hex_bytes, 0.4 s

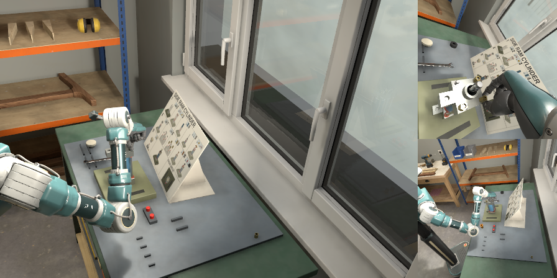R -238 917 1292, 2 100 4, 32 -5 95, 0, tips 10 40 124, 19 58 126, 7 45 70, -10 41 62, -22 41 56. Base. Camera 1920, 3 56 83, 100 -6 0

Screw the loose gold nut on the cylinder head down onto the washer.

800800800800800800FFF7E674B8307D68B1833800800800800800800800800800800800800
